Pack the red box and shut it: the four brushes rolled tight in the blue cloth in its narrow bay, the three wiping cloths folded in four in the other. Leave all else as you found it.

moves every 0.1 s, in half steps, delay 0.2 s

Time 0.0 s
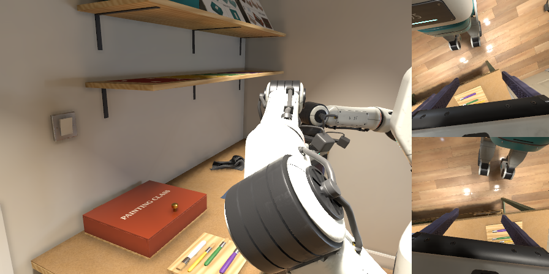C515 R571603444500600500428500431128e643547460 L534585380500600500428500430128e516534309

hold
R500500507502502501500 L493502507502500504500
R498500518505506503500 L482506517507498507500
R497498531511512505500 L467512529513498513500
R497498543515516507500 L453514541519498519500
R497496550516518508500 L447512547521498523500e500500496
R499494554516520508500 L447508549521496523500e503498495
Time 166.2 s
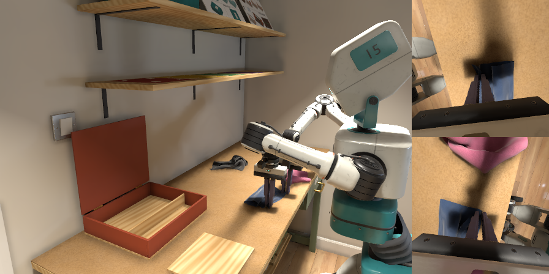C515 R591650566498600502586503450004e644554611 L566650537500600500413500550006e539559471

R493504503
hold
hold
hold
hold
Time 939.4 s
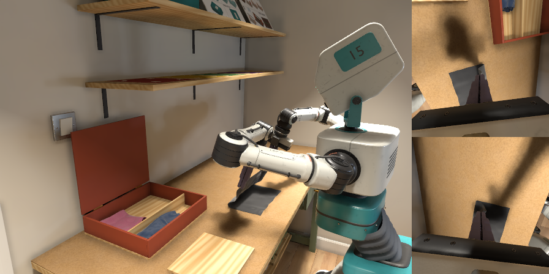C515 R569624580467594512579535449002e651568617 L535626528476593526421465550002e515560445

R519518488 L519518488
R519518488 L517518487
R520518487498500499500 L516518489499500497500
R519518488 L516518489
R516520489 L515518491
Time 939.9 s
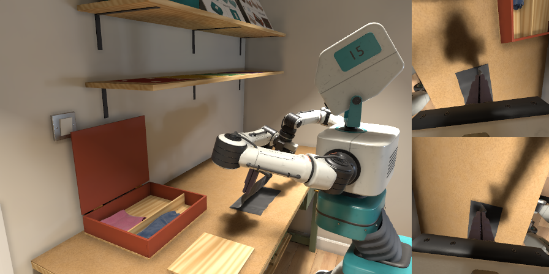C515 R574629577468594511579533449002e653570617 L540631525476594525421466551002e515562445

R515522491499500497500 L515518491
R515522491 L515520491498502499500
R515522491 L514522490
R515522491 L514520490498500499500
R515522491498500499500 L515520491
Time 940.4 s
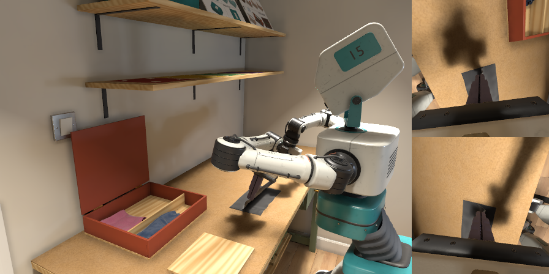C515 R579635574469594510580532449002e654572618 L544636523478594525420468551002e514564446

R514524492 L511522493
R510526495 L509524494e498506503
R508526495 L508524495e498506506
R508526495 L508524495e497510505
R507522497 L505520496e498508503
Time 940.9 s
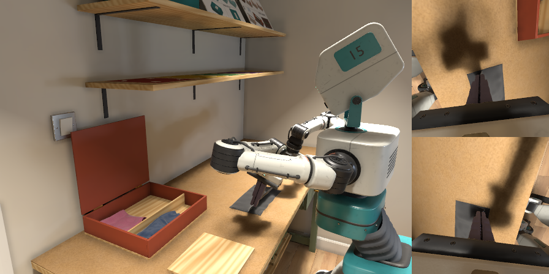C515 R582642572469595509580531449002e656576619 L547642521478595524420468551002e514566448

R504516498 L504514498
hold
hold
R500500500
hold
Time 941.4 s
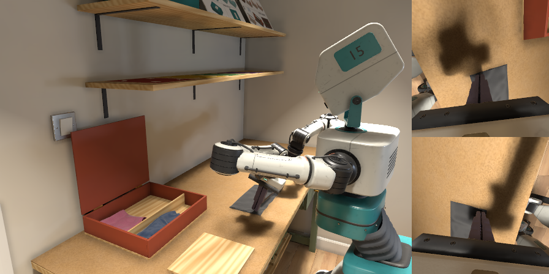C515 R583646571469595509580531449002e656578619 L548646520478595524420469551002e514568449

R500500500500500500510 L498500499501500498510
R500500500500500500505 L500500500501500498505
R503500499500500500507 L501500498500500500507
L503500499
R503500499500500500508 L503500499
R502500497 L504500498
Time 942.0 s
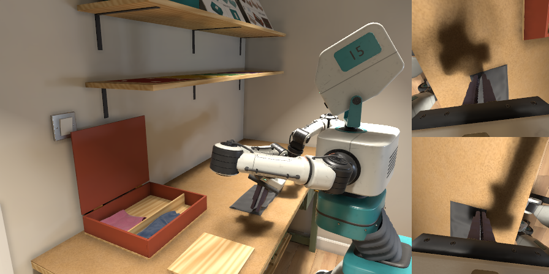C515 R584646571469595509580531449004e656578619 L548646520479595524420469551012e513568448

R504500498500500500505 L502500497500500500512
R504500498 L501500498
L503500499
R501500498 L504500498499500497500
R501500498
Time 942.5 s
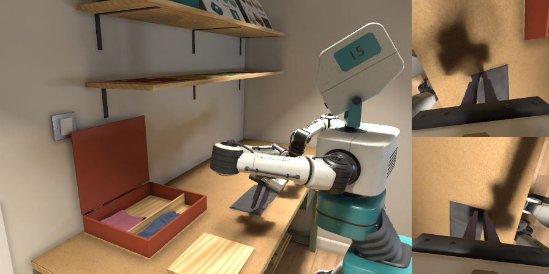C515 R584646570469595509580531449016e656578619 L549646519478595524420469551016e513568448

R501500498
L500502500500500500503
hold
L500500500
hold
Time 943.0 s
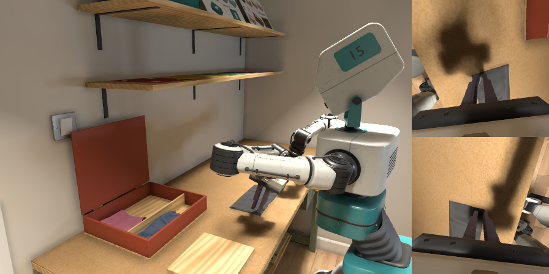C515 R585646570469595509580531449016e656578619 L549646519480595524420470551016e513568448

hold
hold
R503496499499500497500 L503496499
R504492498 L506490499498500499500
R505486496498500496500e500484500 L507486497
R508480495496500495500 L508482495498498496500
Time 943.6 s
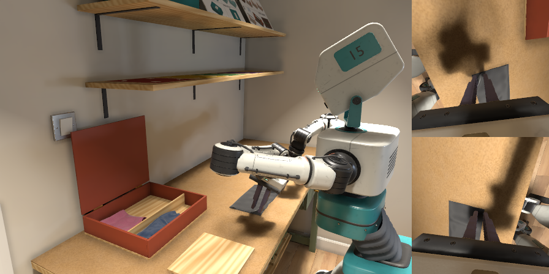C515 R585645570470595509580530449016e656578619 L550645519480595524420470551019e514568448

R504478498496500495500 L506480494496498495500
R501480498496500495500 L503478499496500495500
R500480500498500496500 L502478501
R500478500498500496500 L501478498498500496500
R500478500498500496500 L501478498496500495500
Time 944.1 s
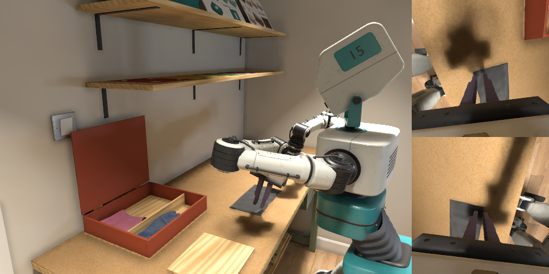C515 R586640569474596506582525448016e656575619 L551640518483596521418474552019e514565448

R500478500497500493500 L500480500496500495500
R500482500 L502482501498500496500
R500488500 L501488498499500497500
R500494500498500499500 L501494498
L500498500
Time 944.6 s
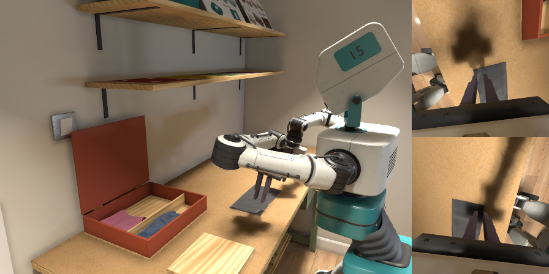C515 R586635569478597504582521447016e655572618 L552635518486597519418478552019e515563446

hold
hold
R505496510498504499500 L500500504498494499500
R509490523498508496506 L499498509498486496505
R514482537496514495500 L500496514497478493500
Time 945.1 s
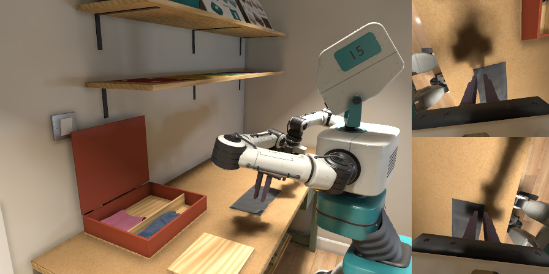C515 R586634569478598503582520447016e655571618 L552634518487597519417479552019e515563446

R515476547494516494510 L501496517495472492508
R519474552492518495500 L500496519495468492500
R519474552492518495505 L499496521495468492500
R519474552494518494500 L499494521495468492500e505488529
R517474551495518492504 L499494521495470492506
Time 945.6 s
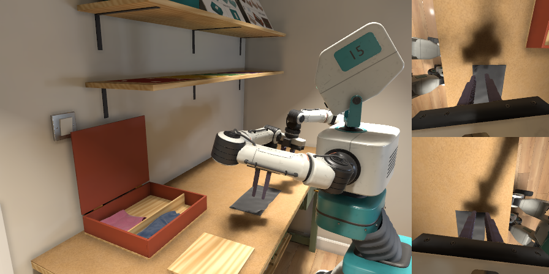C515 R591628581483599500575513435032e665571619 L551633522489599512406486531027e515562452

R520474551494518491500 L499494521495470492500
R519474552493518493504 L500496519495468492503
R519474552494518494500e524488496 L500496519495468492500
R517476551494518494500e521490497 L499496521495470492503
R515482555496520495500 L499496521495470492500
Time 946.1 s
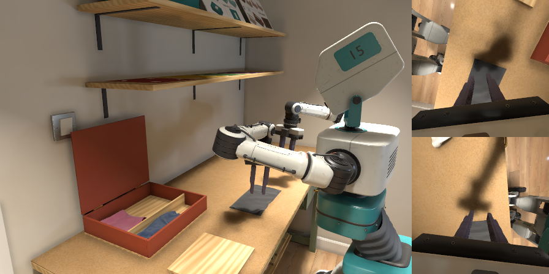C515 R596621595489599496563504423039e673571619 L551632528494600505400494502036e516560460

R515490559499524494503 L499496521497468493500
R515494559500526496500 L500498522499468494500
R514498561502524497500 L502502523498470496505
R514498561502524497500 L504506527498468499500e507494526
R514498561503526495503 L505508529500468500500e508492524
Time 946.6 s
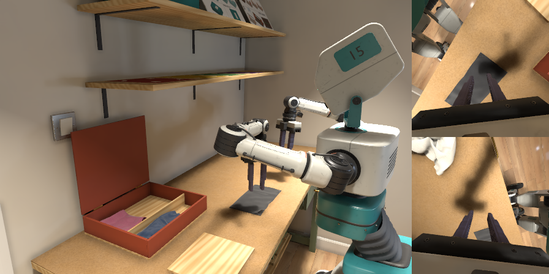C515 R600617610492600495545499411042e677570618 L551631533500600500404500472044e517560466

R514496561503526495500 L505508529500468500500e508494524
R512496560502524497500 L504510527500468500505
R513498562502524497500 L506510528500468500500
R514498561502524497500 L505510529502468501500
R512496560502524497500 L505508529502468501500
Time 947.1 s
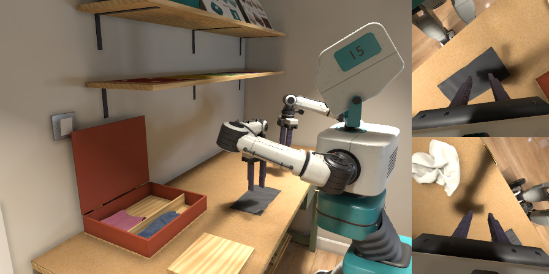C515 R604617627495600498523499403045e678570618 L553633541500600499417500445049e520559473

R512496560503526495504 L506508528500468500505
R514498561503526495500 L505510529501468498500
R512498560502524497500 L503510528503468499500
R511498547501520498500e491490499 L503506521502474501500
R507498533501514498500 L503504514500482500500
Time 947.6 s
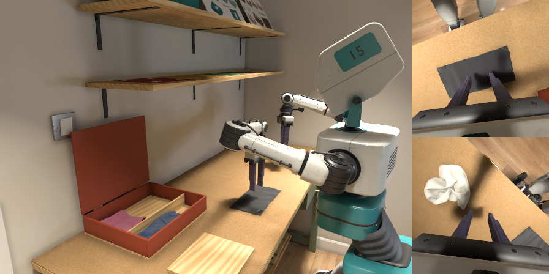C515 R608616644499600499500499400045e676569618 L554636549501600500438500422054e522560481

R503498518 L502502508500492500500
R501500506
hold
hold
hold
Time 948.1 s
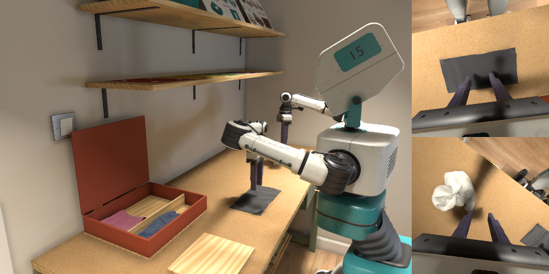C515 R609616650500600500491500400050e674568618 L555637552500600500447500415054e524560484

hold
L500506500
L502512501
L503520499e501502503
L503524499
L504526500
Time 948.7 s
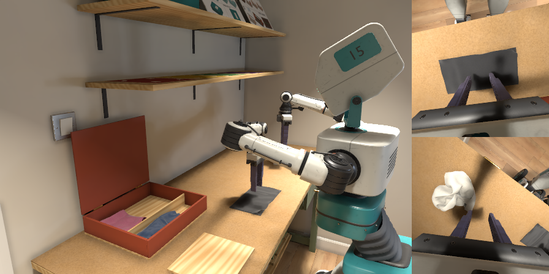C515 R609616650500600500491500400049e674568618 L555638552500600500447500415054e524561484

L504528500
L503526502
L502526501
L502520501
L502514501
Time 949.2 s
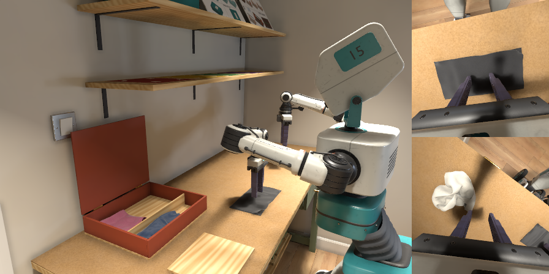C515 R609616650500600500491500400049e674568618 L556646552500600500447500415054e524563485

L502508501
hold
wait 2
L498502499
L498504499
L500506500
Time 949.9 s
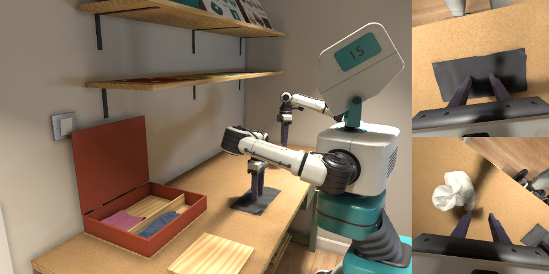C515 R609616650500600500491500400049e674568618 L556648552500600500447500415054e524565486

L500508500
L500508500
L500508500
L500508500
L500508500
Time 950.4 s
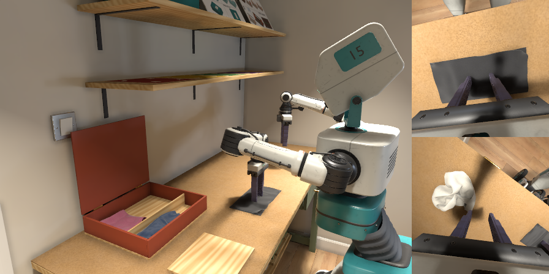C515 R609616650500600500491500400049e674568618 L556650552500600500447500415054e523566486

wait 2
L500508500500500500496
hold
R499500502 L500506500500500500496
hold
L500508500500500500497
hold
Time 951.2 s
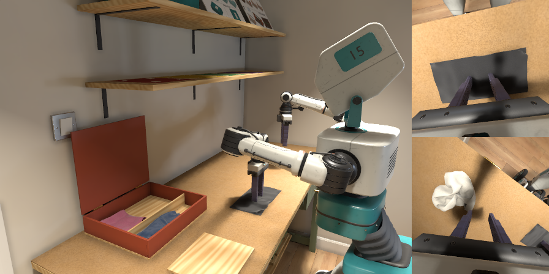C515 R609616650500600500491500400049e674568618 L556650552500600500447500415050e524566486

L500506500500500500497
hold
hold
hold
L500508500500500500496
hold
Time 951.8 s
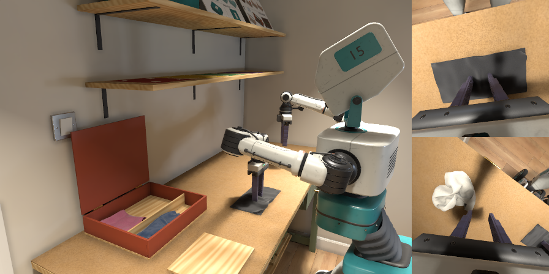C515 R609615650500600500491500400049e674568618 L556650552500600500447500415045e524566486

L499508497500500500497
hold
L500506500498500499497
hold
L500508500500500500497
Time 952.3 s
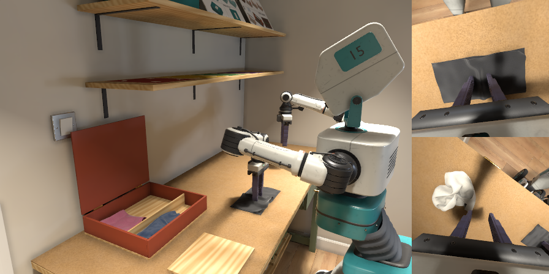C515 R609615650500600500491500400049e674568618 L556650552500600500447500415036e524566486

hold
L499506497500500500497
hold
hold
L501508498
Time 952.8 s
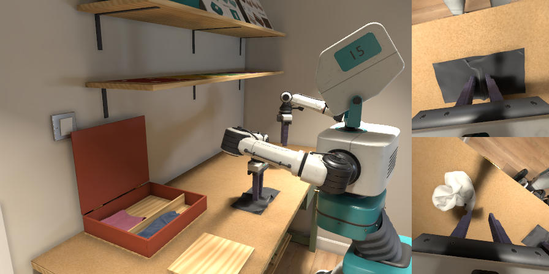C515 R609616650500600500491500400049e674568618 L556650552500600501447500415031e524566486

L500508500498500499496
hold
L499508497500500500497
hold
L499508497500500500497
hold
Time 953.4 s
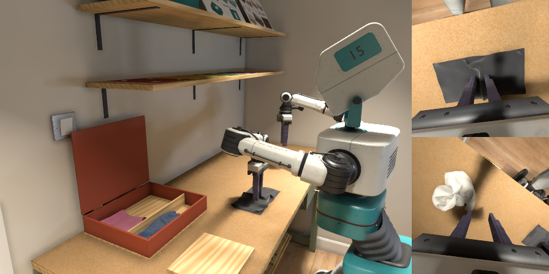C515 R609616650500600500491500400049e674568618 L556650552500600501447500415025e524566486

L500508500498500499497
hold
L500508500500500500497
hold
hold
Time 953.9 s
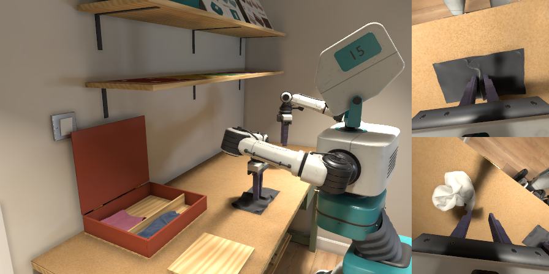C515 R609615650500600500491500400049e674568618 L556650552500600500447500415018e524566486

hold
L501508498500500500496
hold
L500506500498500499497
L500508500
L500508500500500500496
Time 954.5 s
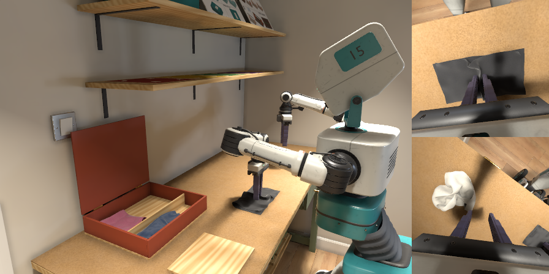C515 R609615650500600500491500400049e674568618 L556650552500600501447500415015e524566486

hold
hold
hold
L501508498500500500497
hold
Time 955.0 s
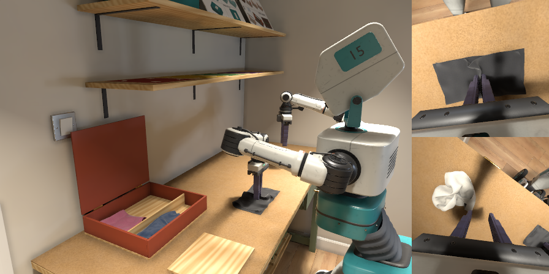C515 R609615650500600500491500400049e674568618 L556650552500600500447500415009e524566486

hold
L500508500498500499500
L500508500498500499497
hold
hold
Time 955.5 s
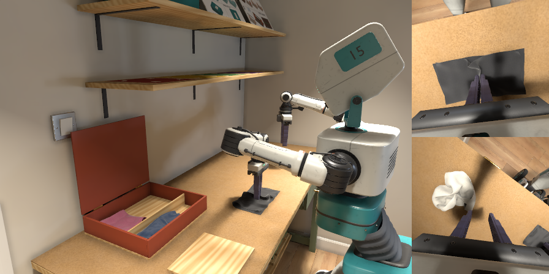C515 R609615650500600500491500400049e674568618 L556650552500600500447500415002e524566486

hold
hold
L501508498500500500505
hold
hold
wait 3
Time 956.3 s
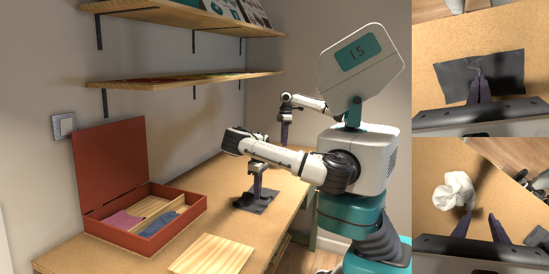C515 R609615650500600500491500400049e674568618 L556650552499600500447500415002e524566486

hold
L501506498498500499510
L501506498498500499507
hold
L498504499500500500500
L498504499500500500510
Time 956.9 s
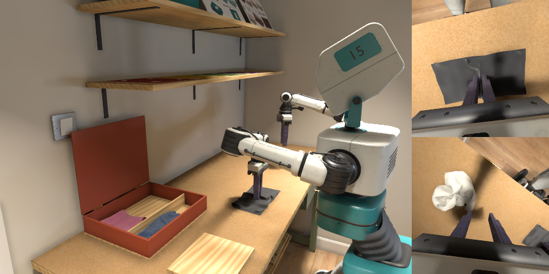C515 R609616650500600500491500400049e674568618 L556650552500600500447500415011e524566486

L500506500
hold
hold
hold
L498504499
L498504499500500500506
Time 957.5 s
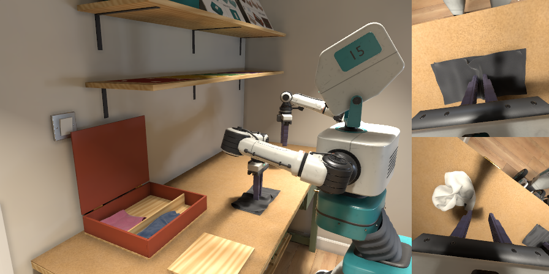C515 R609615650500600500491500400049e674568618 L556650552500600500447500415018e524566486

hold
hold
L500506500
L500506500500500500505
hold
L499504497
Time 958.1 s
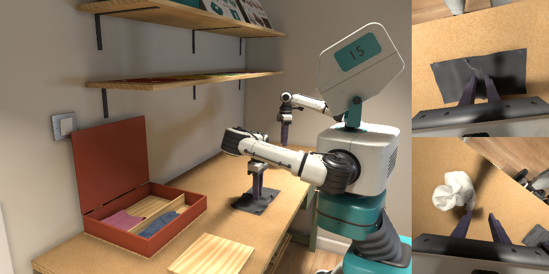C515 R609615650500600500491500400049e674568618 L556650552500600500447500415024e524566486

hold
L498506499498500499506
hold
hold
hold
L500504500500500500506
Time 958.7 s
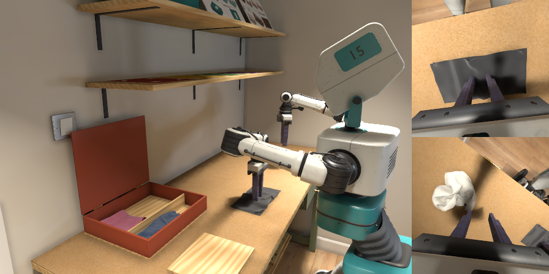C515 R609615650500600500491500400049e674568618 L556650552500600500447500415034e524567486

hold
L499506497
hold
L500504500500500500506
hold
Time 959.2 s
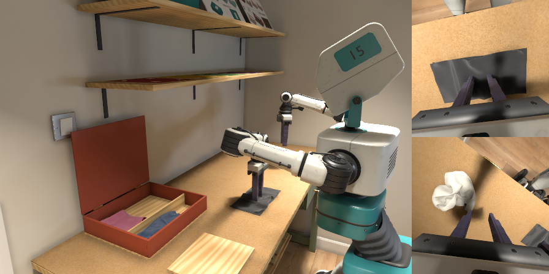C515 R609616650500600500491500400049e674568618 L556650552500600500447500415040e523567486

L498506499
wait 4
L499504497
hold
hold
L498494499
L499484497499500502503
L498470499
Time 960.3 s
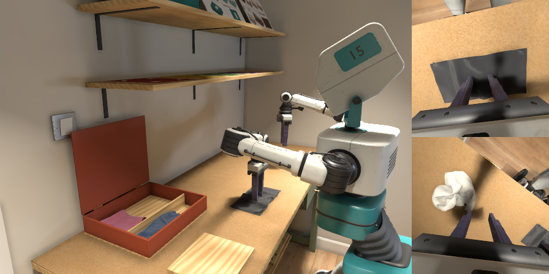C515 R609616650500600500491500400049e674568618 L556650552500600500447500415046e523566486

L498464496
L492470483498500499500
L483482470
L479488463
L479488463
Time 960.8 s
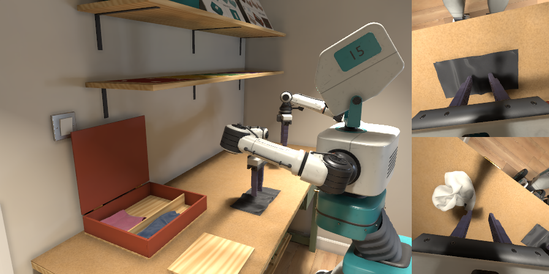C515 R609616650500600500491500400049e674568618 L555643549500600500447500415048e523563484

L480486464
L480488464e490486460
L480492464500500500500e490490460
L480496464
L478502464501500498500
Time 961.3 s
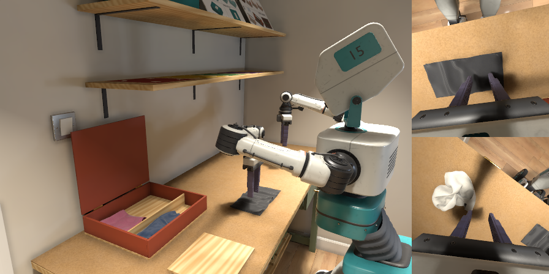C515 R609616650500600500491500400049e674568618 L549639539500600500447500415048e519561473

L478506464
L479508463501500498500
L480508464503500499500
L485508471503500499500
L490506479501500498500
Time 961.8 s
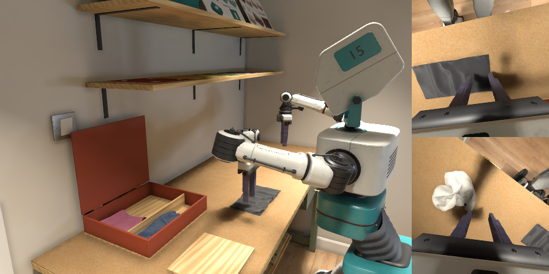C515 R609616650500600500491500400049e674568618 L543640529501600502447502415048e516562460

L495502490
hold
hold
L499504502
L497510501
